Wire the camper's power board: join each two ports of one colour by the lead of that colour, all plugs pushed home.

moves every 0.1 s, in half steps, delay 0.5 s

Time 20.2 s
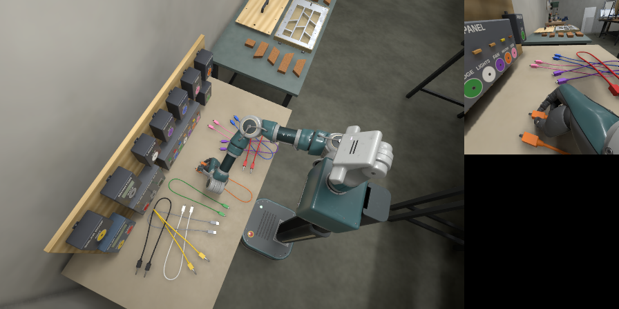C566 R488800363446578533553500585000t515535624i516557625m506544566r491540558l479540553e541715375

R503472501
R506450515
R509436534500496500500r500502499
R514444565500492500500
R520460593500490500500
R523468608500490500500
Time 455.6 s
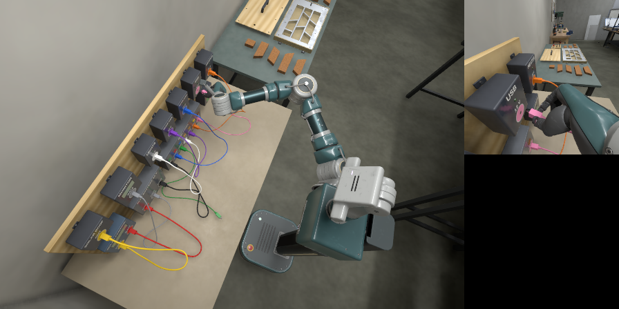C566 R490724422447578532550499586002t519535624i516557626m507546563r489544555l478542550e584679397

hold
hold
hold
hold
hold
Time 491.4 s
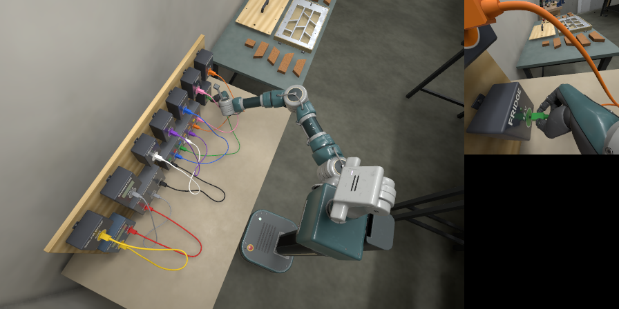C566 R497771450437571531560519578001t510534623i517556626m507545563r490543556l478542551e586698400

hold
Rt512536479i511452468
hold
R491498495
R487500495t512534481i511450467
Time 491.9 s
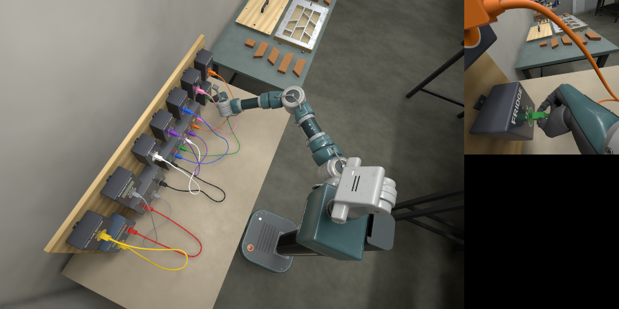C566 R495771449437569536563519575000t509538623i516558626m507545563r490543556l478542551e583699399

R481500493
R479500493t512532482i512449466
R477500489
R475500490
R471500490t511529484
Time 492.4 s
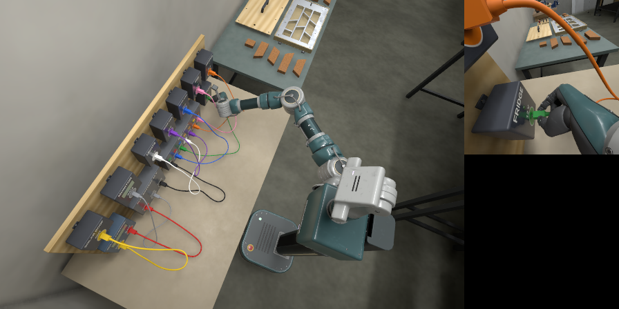C566 R495771449437569536563519575000t509540622i516561627m507545563r490543556l478542551e582699399

hold
Rt511530482i512447469
hold
hold
hold
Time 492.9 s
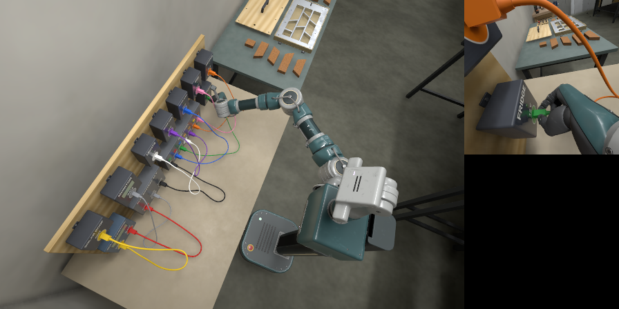C566 R493771449437569537564519575000t510544621i515564627m507545563r490543556l478542551e579700398

R496500497t508520489i509454480
R510498502t503506497i503482496
R510496502t499499500i500499500
R505496497t499500500i500502500
R508488494502498499500t500499500i500502500
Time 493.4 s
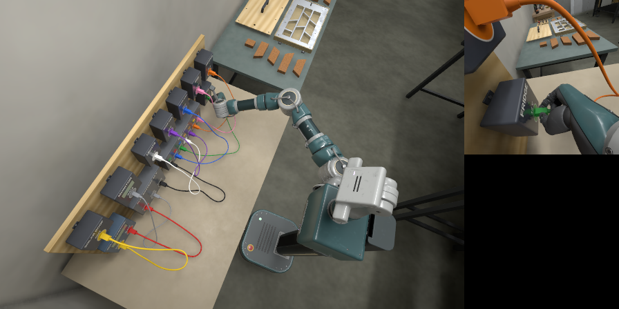C566 R492771449438569537564518574000t509549619i514569627m507545563r490543556l478542551e578700397

R518480491504496498500t500498500i499502499
R534464484503492496500t501492501i499503499m500500502r500499501l500499501
R547452473503490496500t503486503i500501498m500499506r500499502
R557446462502490495500t505486504i501497499m500498507r500498506l501498505
R562448453501490493500t504489503i501495499m500499507r500499504l501499504
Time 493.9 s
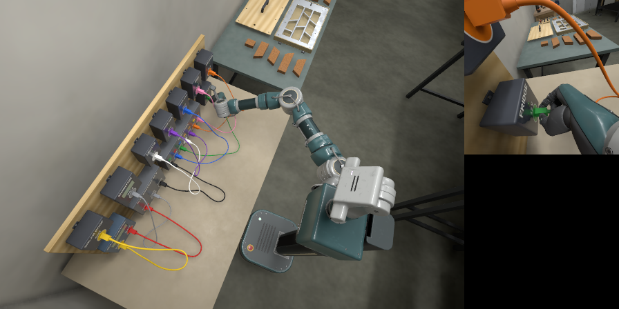C566 R492771449436569535563519576000t509546619i514571628m507545562r490543556l478542551e581699398

R561446446501492493500t503494502m500500505l501499506
R557444444501494493500t501496501m499500504r501498503e563480505
R548434448501494493500t501498501i500498500r501498504l501499504
R539424452500494491500m500500502r500499503l500500502
R526416457500494491500l500500501
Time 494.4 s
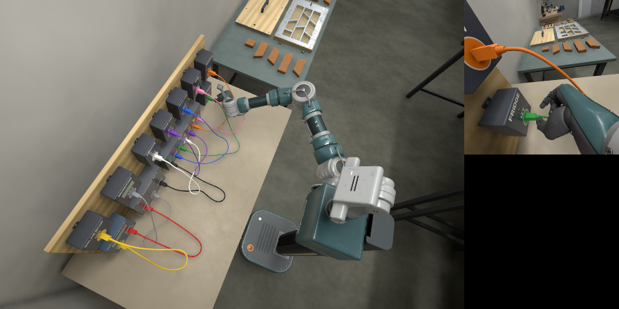C566 R503761444436570533558515580009t512534622i514572626m507544568r490541558l478541552e595694402

R515410462500492491500r500501501
R499408465501492493500r500501501
R486410467501492493500r500501501
R463418469504490494500r500500501e468462493
R443430474505488496500e453456490
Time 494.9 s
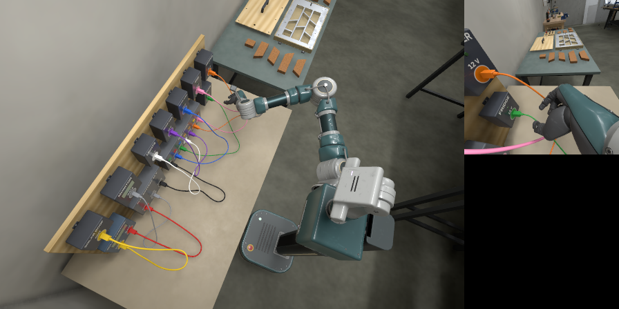C566 R516747431439573529554511584014t514527624i515568626m506543573r491539564l479539559e612689404

R430448483504490498500
R425466492504492500500
R433484499504496500500
R447496501504498498500
R465502501505498497500
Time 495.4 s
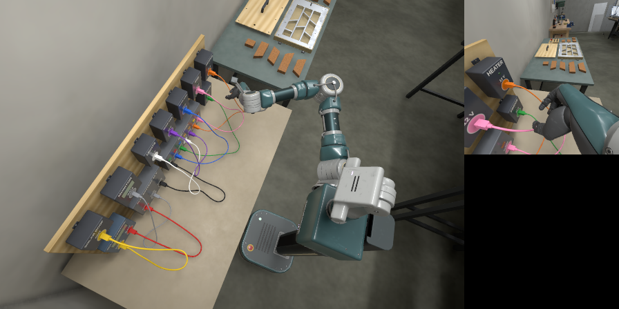C566 R515721421442578525547506588014t515527625i515567626m507543574r490540565l478539560e611682403

R480502501
R495500498503500501500
R501498497
hold
hold
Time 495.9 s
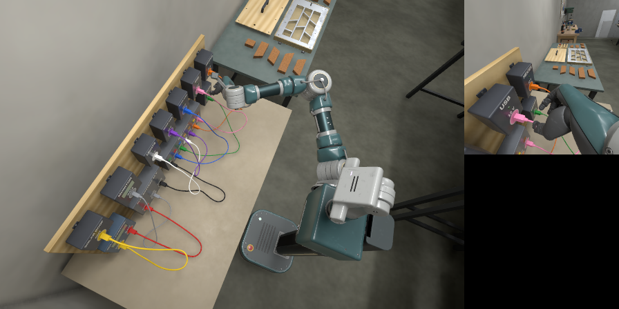C566 R498713420442578524542503591014t515527625i515567626m507543574r490540566l478539560e595675399

hold
hold
hold
hold
hold
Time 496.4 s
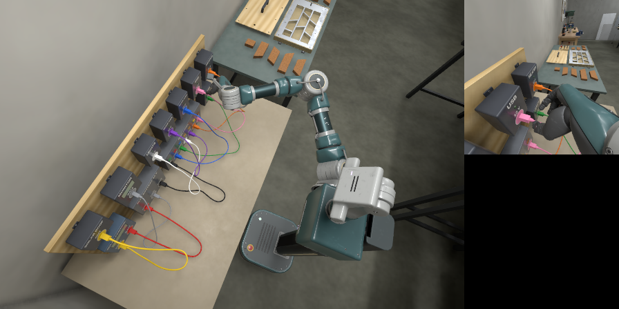C566 R494714420443578526541500591014t515527625i515567626m507543574r490540566l478539560e593675398

hold
hold
hold
hold
R497502499
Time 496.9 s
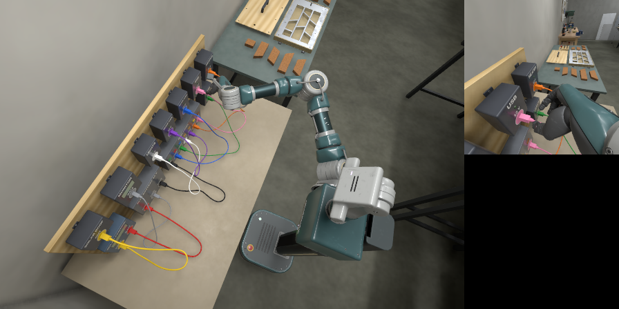C566 R494714420443578526541500591014t515527625i515567626m507543574r490540566l478539560e593675398

R494508501
R486516502
R478522506
R473526509
R474528510
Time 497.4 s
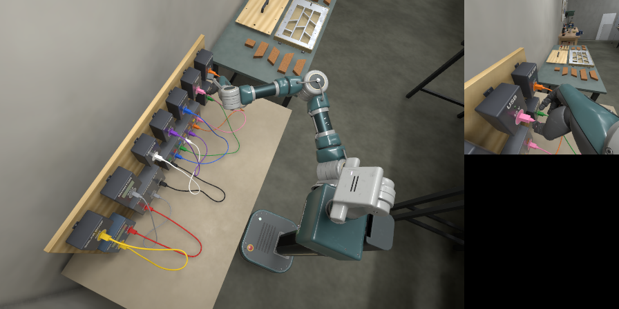C566 R494714420443578526541500591014t515527625i515567626m507543574r490540566l478539560e593675398

R479524508
R485518505
R489510501
R494506501502500499500
hold
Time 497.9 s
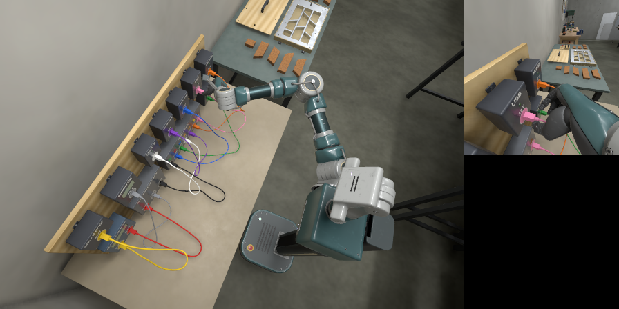C566 R489719423443578526541500591014t515527625i515567626m507543574r490540566l478539560e588676398

hold
hold
Rt500506500i500494500
hold
Rt501506500i501493500
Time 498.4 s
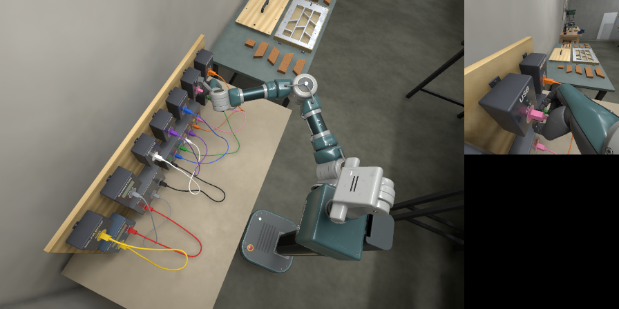C566 R484724425443578526541500591014t515527625i515567626m507543574r490540566l478539560e584678397

Rt500505500i501493500
Rt500505500i500498500
Rt500505499
Rt502515494i503482493m500500499r500501499l500500499
Rt504529486i507467484m500500497r500500497l501500497
R503498496t506539478i510457474
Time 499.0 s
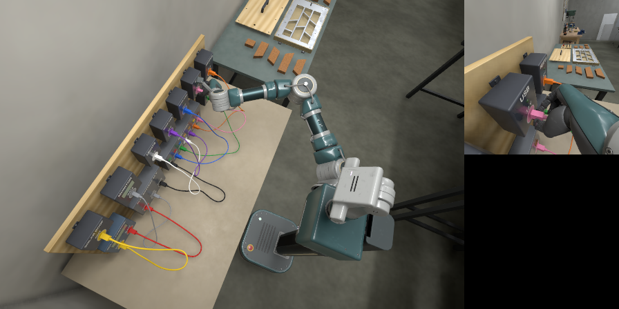C566 R484724425443578526541500591005t515532625i515562626m507543574r490540566l478539560e584678397

R502496495t505539478m500500497r500500497
R497496495501500502500i509460475m500500497r500500497l501500498
R493496495m500500497l500500498
R489498496t505537479i509459474m500500497r500500497l500500498
R485500496i509458474m500500497r500500497l500500498
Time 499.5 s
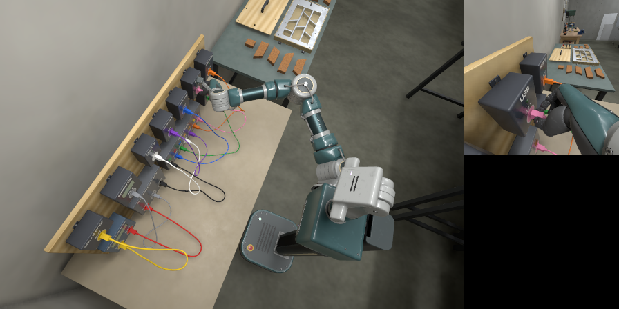C566 R484724425443578526541500591000t515536624i516559626m507543573r490540565l479539558e584678397

R482500495
R479500494t507535480m500500497r499501498l500501498
hold
Rt508534481i510456473m500500497l500501498
Rt509533482i510455472m500501498r500501499l500501499
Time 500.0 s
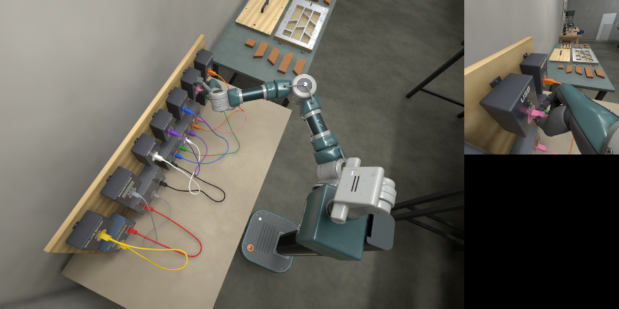C566 R484724425443578527542500591000t514538623i515560626m507544568r491540560l479539555e583678396

hold
R487500495t507526488i508464482
R496500497t502509497i502487496
R508498498t499500500i500501500m500499501r500499501l500499500
R508498498t500500499i500502500
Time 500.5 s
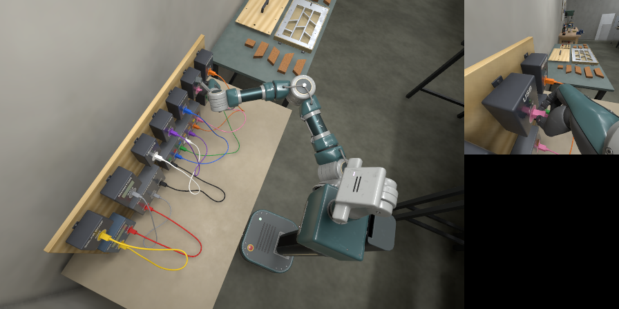C566 R483724425443578527542500591000t512540622i515562626m507544565r490541558l479540552e581679395

R505496497t500499499i500502500
R511486495t500498500i500501500
R517474490t500493500i499504499m500500501r500500501l501500501
R531464472t501491501i500505499m500500505r500500503l501498502e524482504
R545460450t502492501i500502499m500500504r500499504l501499505e533476504
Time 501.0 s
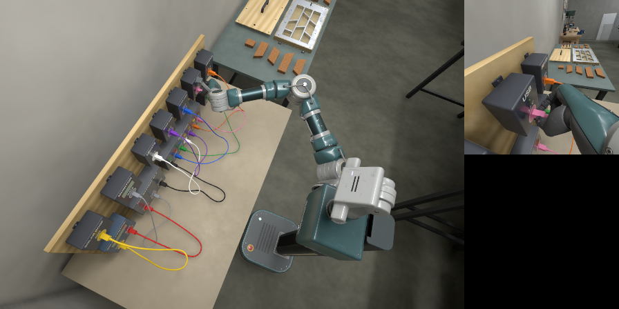C566 R483724424443578526541500591000t513538623i515563626m507545563r490541557l478541552e582679396

R556470427t502495502
R559488411m499498504r500501504l500500503
R553506403r500501504l500500502
R547518400t501499500m500499503l500500502
R536530396i500499500m500501502
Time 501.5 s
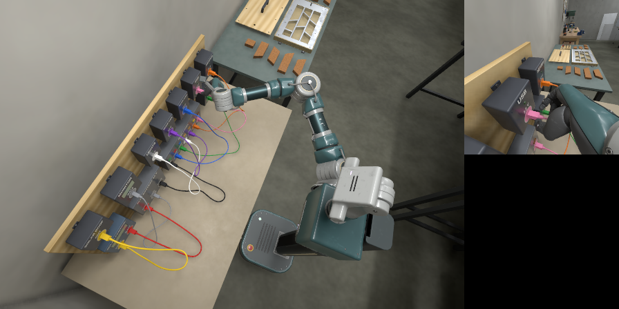C566 R487720422442577526541500591009t513532623i515568626m507544566r490540559l479540553e586676397

R525540395497498499500r500500501l500500502
R512548396
R504554398499498498500m500501501e432502475
R495560398m500501501e420492463
R490560401500496500500m500501501e416490454
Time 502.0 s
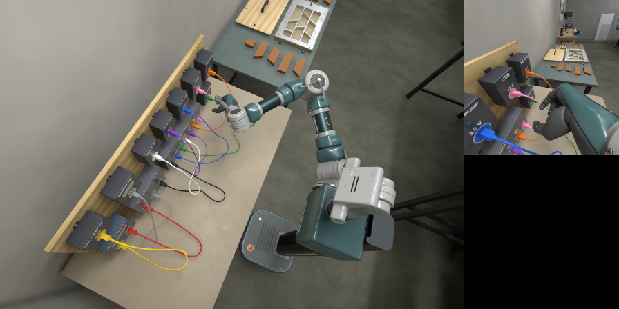C566 R502718397442577527541499591013t515527624i515568625m506542572r490540565l479539558e592674398

R487560404m500501501e414492446
R488560406e412500438
R490558410499498498500e419508437
R490554416499496498500e428504433
R492544428e442506439
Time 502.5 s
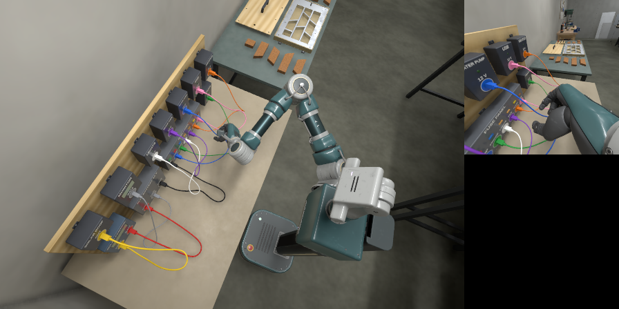C566 R504731373442578525540500592014t515526624i515568625m506543573r490540566l478539560e576673392

R495534443e457516456
R498522463e474516475
R499512479500498500500
R501506488
hold
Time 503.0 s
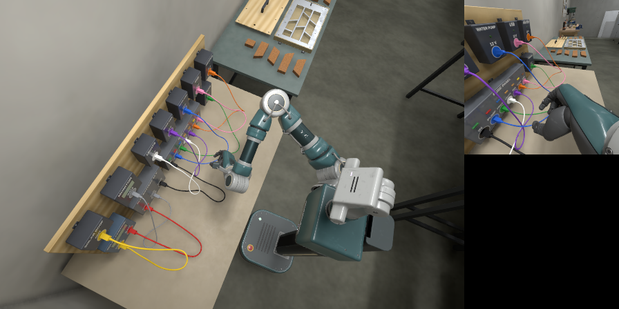C566 R500748346442578524537499593014t515526624i515568625m506544574r490540566l478539560e553673375

hold
B500501500
B500508500
B501521500
B501536500
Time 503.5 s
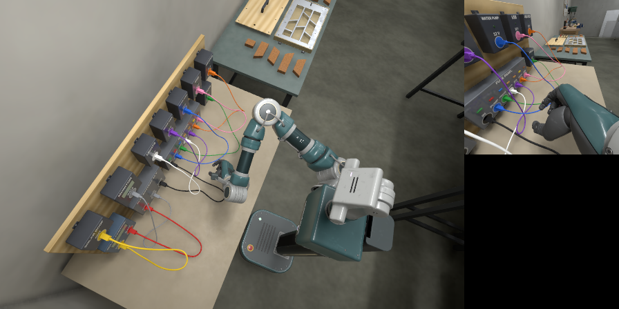C566 R500753339441578523536500593014t515526624i515568625m506544574r490540566l478539560e546676367

B502548500
B502554500
B502555500
B502550500
B501541499
B501528499
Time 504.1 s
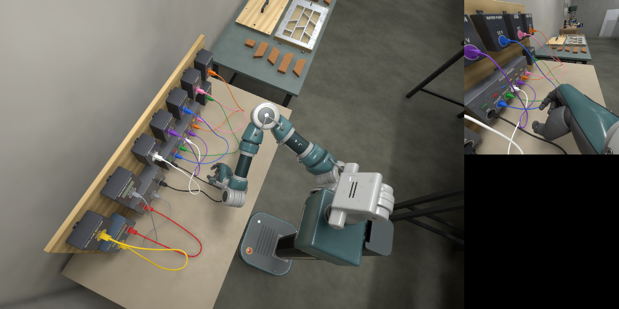C566 R497753333441578523536500593014t515526624i515568625m506544574r490540566l478539560e542676359

B500513500
hold
hold
hold
hold
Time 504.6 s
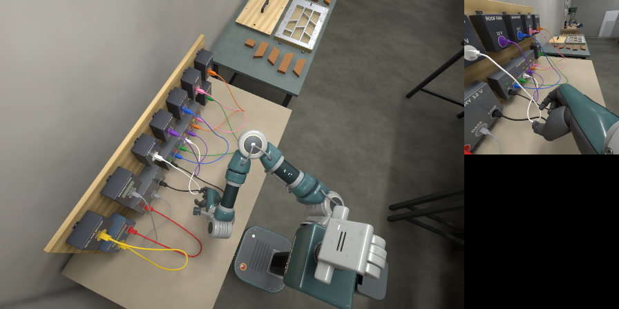C566 R485753306442578523536499593014t515526624i515568625m506544574r490540566l478539560e532676335

hold
hold
hold
hold
hold
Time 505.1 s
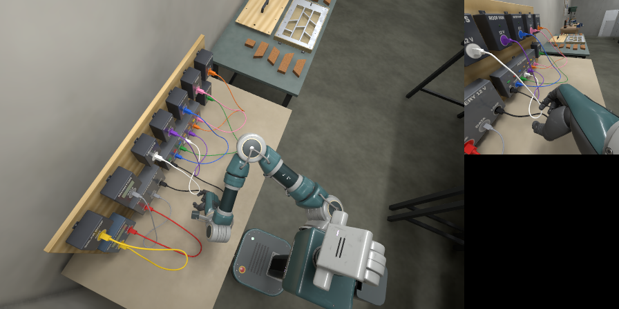C566 R484753305441578523536500593014t515526624i515568625m506544574r490540566l478539560e531676332

R492504497
R480512496500502500500
R464524495
R447534497500504500500
R435540498500504500500
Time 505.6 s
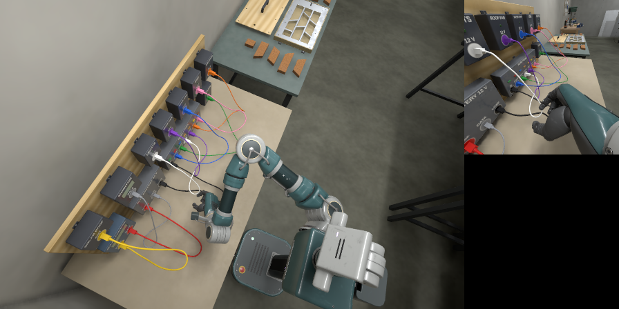C566 R484753304442578523536500593014t515526624i515568625m506544574r490540566l478539560e530676332

R428544502500504500500
R423544506
R422542509501502502500
R426538513e483556479
R432536515e488558484
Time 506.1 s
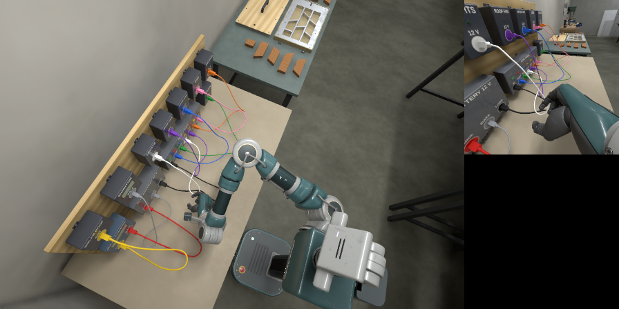C566 R476758304442578524538500592014t515526624i515568625m506544574r490540566l478539560e527680328

R443528516e489544481
R455520513
R470512508
R484506503
R494502501e500518500
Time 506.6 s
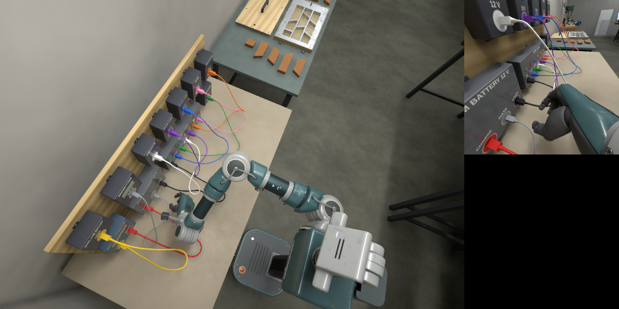C566 R455770306443578526541500591014t515526624i515568625m506544574r490540566l478539560e521692320

R499500498
hold
hold
R499502498
R494508501
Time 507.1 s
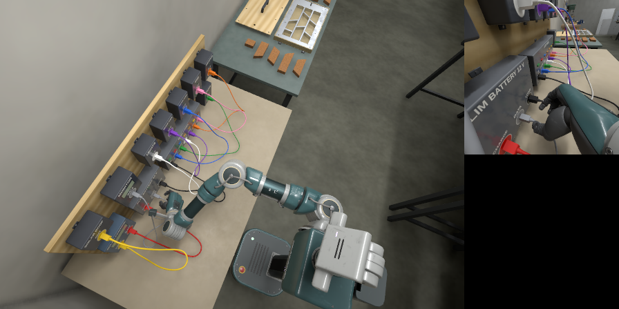C566 R444775310443578526541500591014t515526624i515568625m506544574r490540566l478539560e518700317

R487518504
R481524507
R478526510
R477528511
R479524508
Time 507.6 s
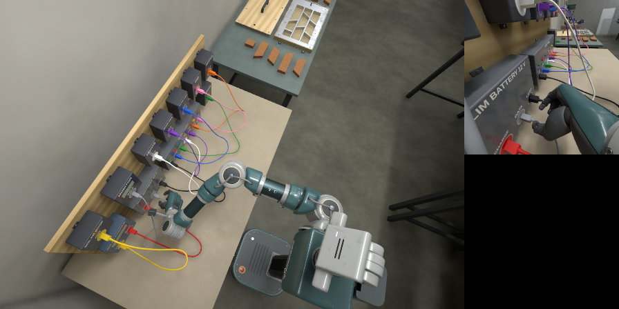C566 R443776310442578526541500591014t515526624i515568625m506544574r490540566l478539560e519701317

R485518505
R491510504
R494508501
hold
R501500497500502500500
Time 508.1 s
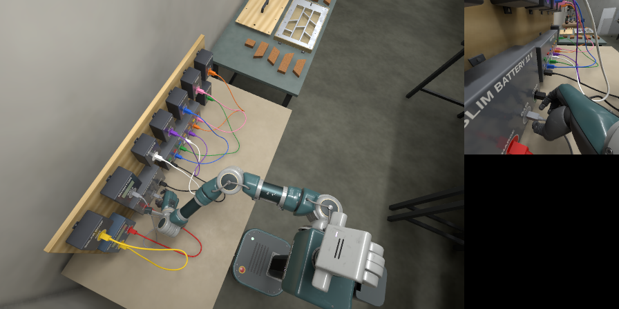C566 R437783313443578526541500591014t515526624i515568625m506544574r490540566l478539560e518707313

hold
hold
R502498499t500503500i500498500
Rt500505500i500496500
R502496499i500496500
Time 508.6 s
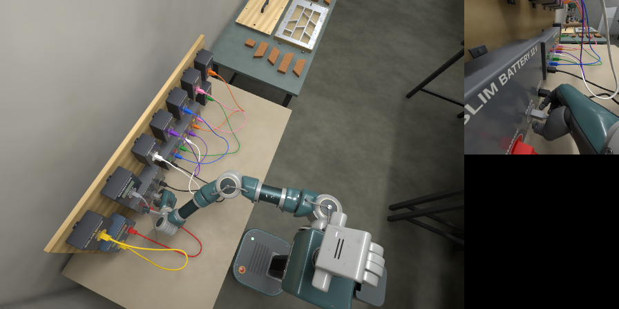C566 R435786314443578526541500591014t515526624i515568625m506544574r490540566l478539560e517711310

Rt500504500i500495500
R502498499t500504500i501495500
Rt500504500i501495500
Rt500504500i501495500
Rt500501500i500499500
Rt501516494i502485494m500500498r500500499l501500499
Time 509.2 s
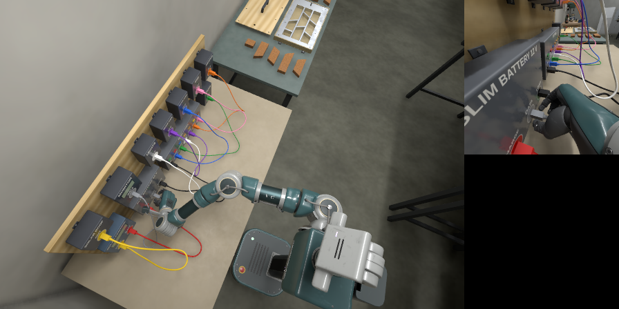C566 R435786314443578526541500591009t515530624i515565625m506544574r490540566l478539560e517711310

Rt503531486i505471485m500500497r500500497l501500497
R496498497t505540478i508462477m500500497
R492498497i508463477m500500497r500500497l501500497e499512489
R488498497i508462477m500500497r500500497l501500497e502520490
R484498499m500500497e501520488
R480500496i509461476m500500497r500500497l500500498e498518483
